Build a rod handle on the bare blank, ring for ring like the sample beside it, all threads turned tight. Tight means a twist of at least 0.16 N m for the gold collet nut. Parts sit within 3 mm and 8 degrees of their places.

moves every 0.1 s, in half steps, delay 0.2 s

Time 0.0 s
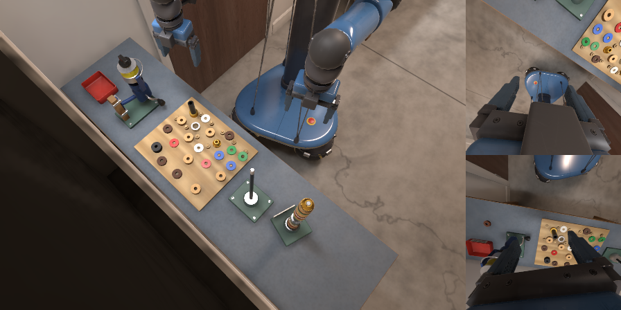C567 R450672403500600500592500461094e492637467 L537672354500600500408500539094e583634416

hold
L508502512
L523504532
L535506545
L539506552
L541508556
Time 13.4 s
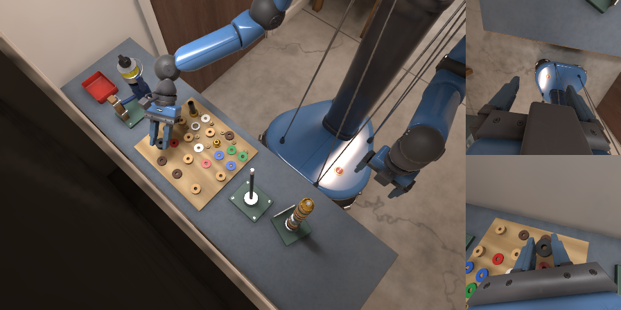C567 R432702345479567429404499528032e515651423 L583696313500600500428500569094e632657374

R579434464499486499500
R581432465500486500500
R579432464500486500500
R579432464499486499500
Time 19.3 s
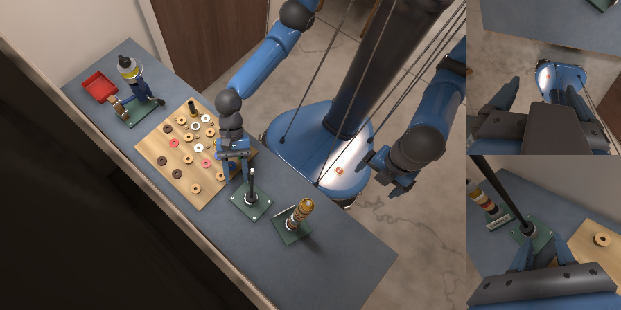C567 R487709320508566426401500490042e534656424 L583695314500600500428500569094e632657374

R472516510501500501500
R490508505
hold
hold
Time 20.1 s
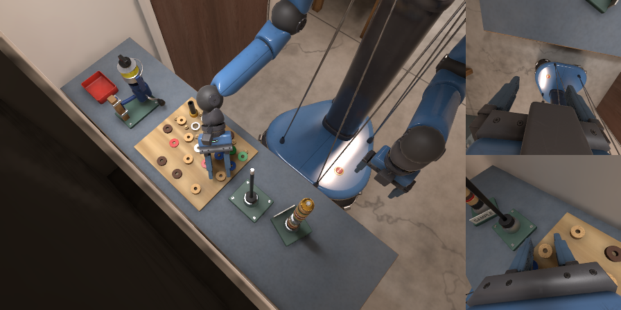C567 R477712324508567426401500490042e528654421 L583696313500600500428500569094e632657374

R501514501
R501528501
R501530501
R500526500
R500514500
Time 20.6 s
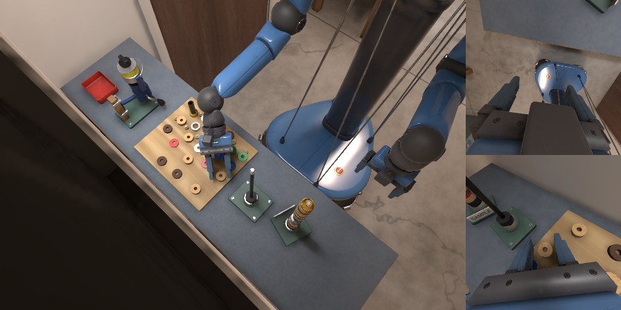C567 R477715324508567426401500490042e528654421 L583696313500600500428500569094e632657374

hold
hold
R501500501
hold
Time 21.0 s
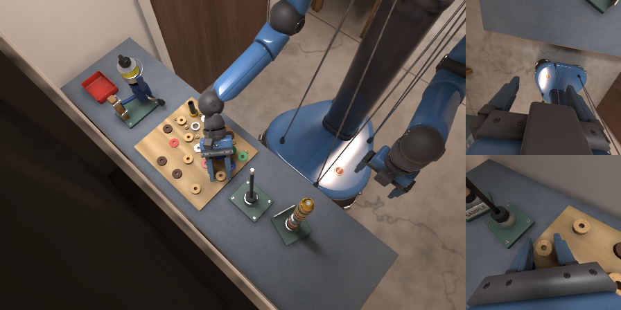C567 R477718324508567426401500490042e527654420 L583696313500600500428500569094e632657374

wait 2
R500498500500500500484
hold
R500500500
hold
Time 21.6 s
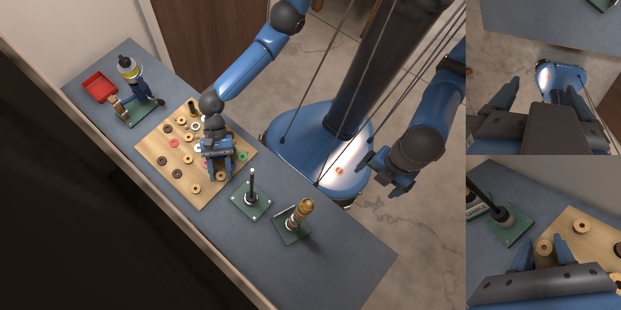C567 R477718324508567426401500490042e527654420 L583696313500600500428500569094e632657374

hold
hold
R500494500500500500496
R500482500
R500466500
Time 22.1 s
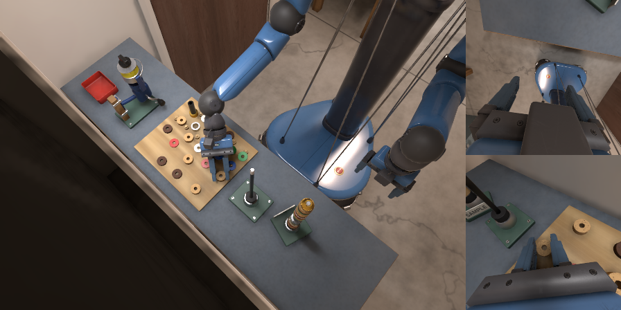C567 R477718324508567426401500490030e527654420 L583696313500600500428500569094e632657374

R501450499
R507430495
R512412490
R519402485
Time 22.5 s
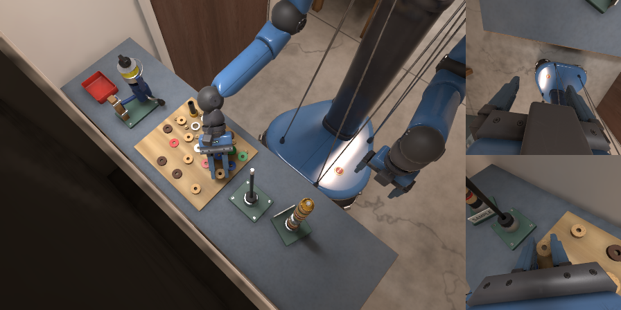C567 R477711324508567426401500490029e528654422 L583696313500600500428500569094e632657374

R522400482
R522400482
R522400482
R522402482
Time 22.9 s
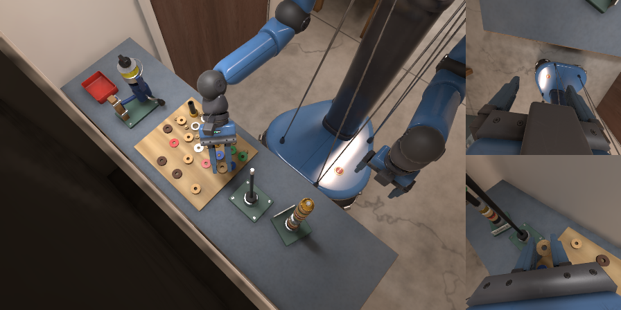C567 R481690321507567426401500490029e531655423 L583696313500600500428500569094e632657374

R522402482
R522402482
R522400482
R531414475
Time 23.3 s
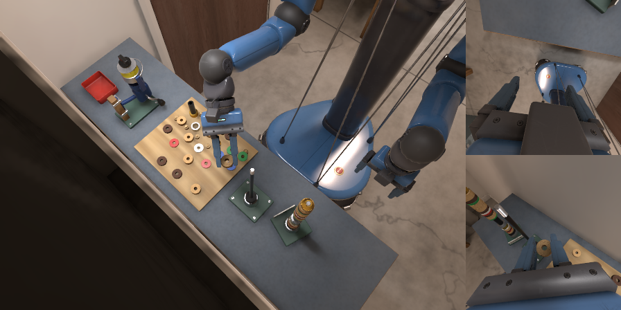C567 R486668317507567426401500490029e530654419 L583696313500600500428500569094e632657374

R548440460
R555468455
R548494462
R532506477
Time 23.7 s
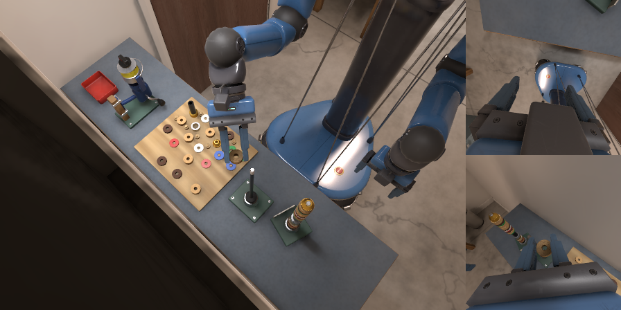C567 R493650311508567426401500490029e527651411 L583696314500600500428500569094e632657374

R512506492
hold
R499500501
hold
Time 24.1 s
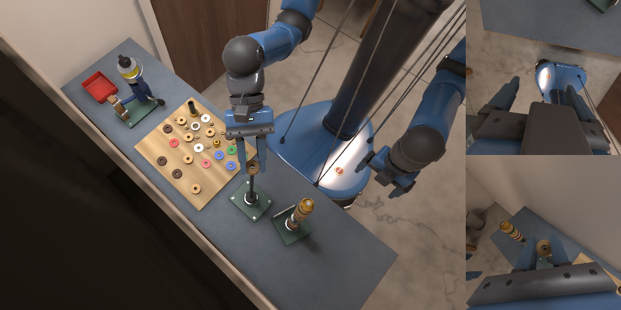C567 R500650305508567426401500490029e529651409 L583696313500600500428500569094e632657374

hold
hold
hold
hold
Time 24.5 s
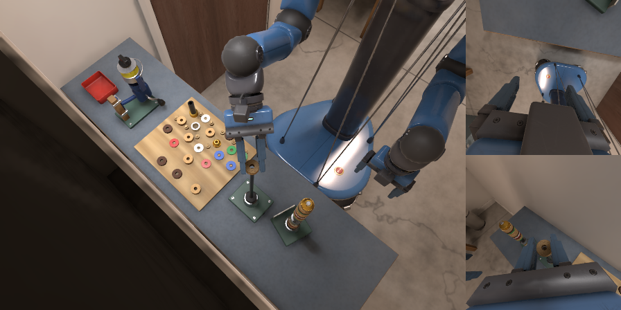C567 R500650305508567426401500490029e529651409 L583696313500600500428500569094e632657374

R500502500
R500508497
R501522499
R501538499
R500566500
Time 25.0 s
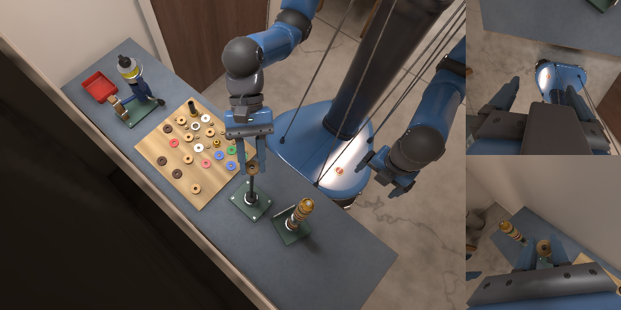C567 R500651305508567426401500490029e530651409 L583696313500600500428500569094e632657374

R500590500
R500604503
R499606501
R500608500
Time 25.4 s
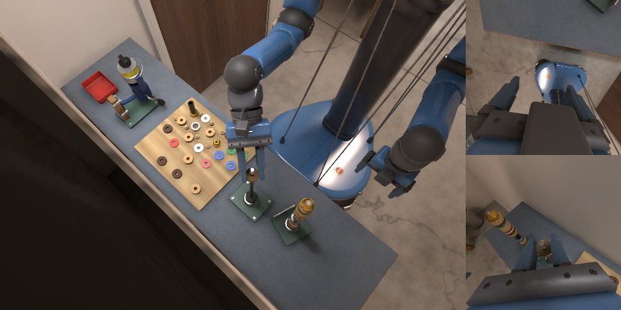C567 R500665305508567426401500489029e532653414 L583696313500600500428500569094e632657374

R501608501
R501606501
R499602501
R499582501
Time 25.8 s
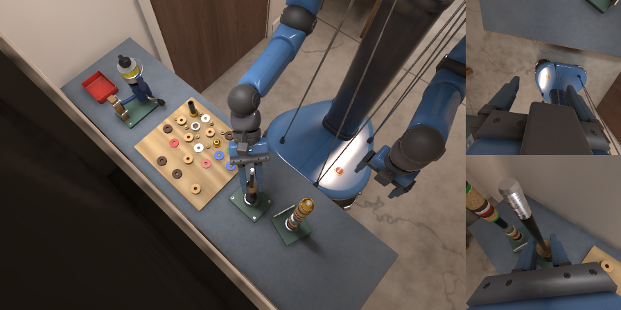C567 R500689305508567426401500489029e535655418 L583696313500600500428500569094e632657374

R500556500
R501528501
hold
hold
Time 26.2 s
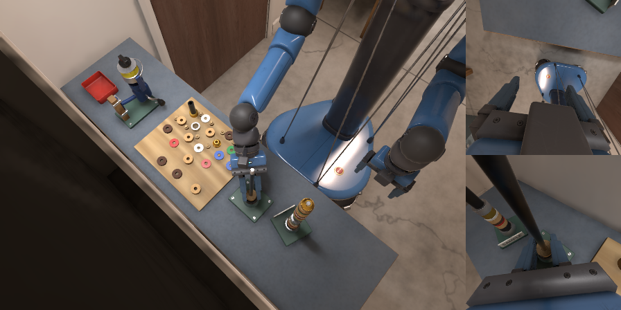C567 R500707305508567426401500490029e534654417 L583696313500600500428500569094e632657374

R500500500
hold
hold
R500500500500500500513
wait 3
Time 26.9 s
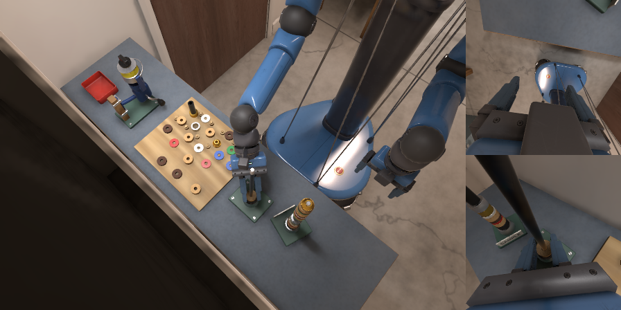C567 R500708305508567426401500490029e534654417 L583696313500600500428500569094e632657374

hold
hold
R496498516
R492496544
R473496565500506500500
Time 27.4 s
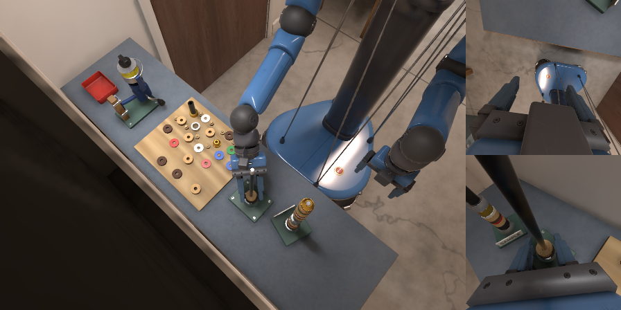C567 R500708305508567426401500490042e534654417 L583696313500600500428500569094e632657374

R442500572500512500500
R418504569500516500500
R406508561500520500500
R402508557500522500500
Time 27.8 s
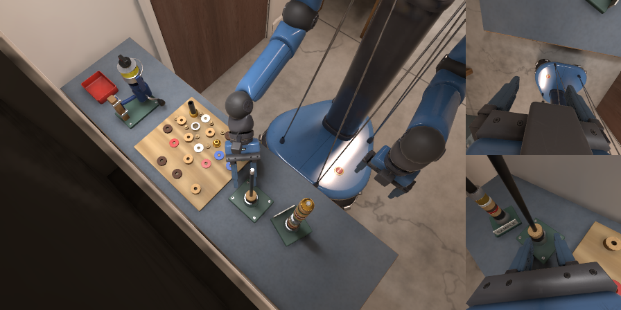C567 R493708317504567426400500494042e537656425 L583696313500600500428500569094e632657374

R402508557500522500500
R417512549501518501500
R442522534501512501500
R467522518500508500500
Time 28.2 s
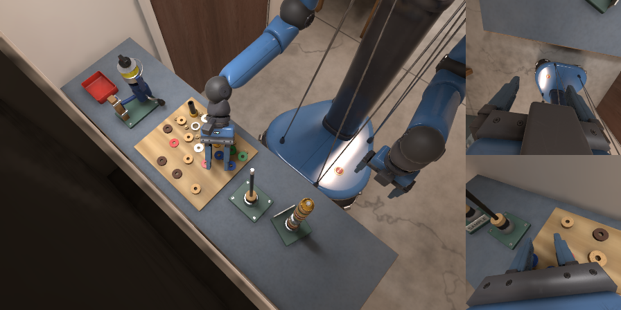C567 R472710331493566426400500510042e534656428 L583696313500600500428500569094e632657374

hold
hold
hold
hold
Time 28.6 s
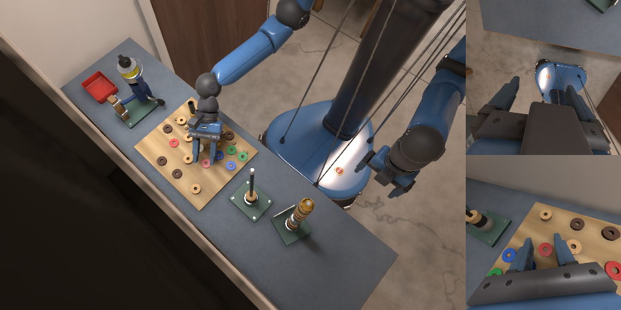C567 R464713336488566426401501516042e532656427 L583696313500600500428500569094e632657374

hold
hold
hold
R500512500
R500522497
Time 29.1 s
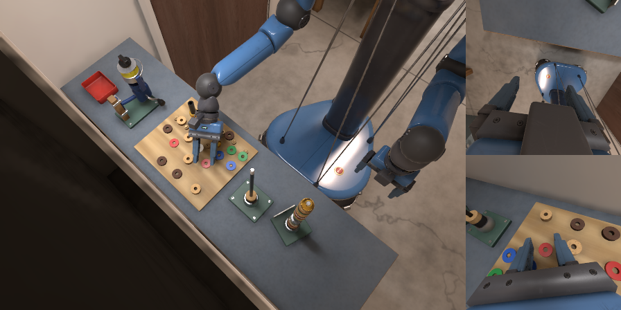C567 R464713336488567426401500516042e532656427 L583696313500600500428500569094e632657374

R500524497
R499520499
R500510500
hold
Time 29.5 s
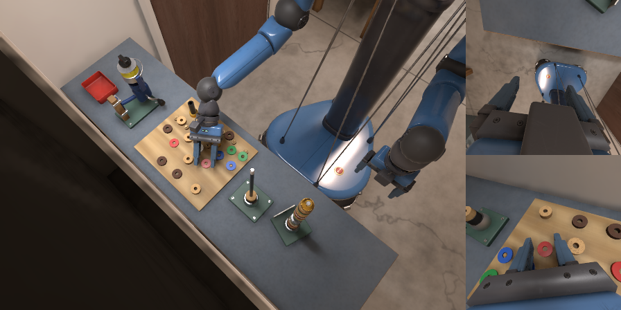C567 R464718335488567426401500516042e531656427 L583696313500600500428500569094e632657374

R501500501
hold
hold
R500500500500500500485
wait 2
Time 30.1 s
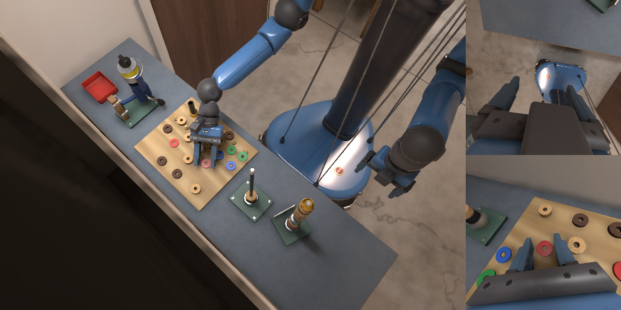C567 R464719335488567426401500516042e530655426 L583696313500600500428500569094e632657374

hold
R500496500
R500488500
R501476499500500500496
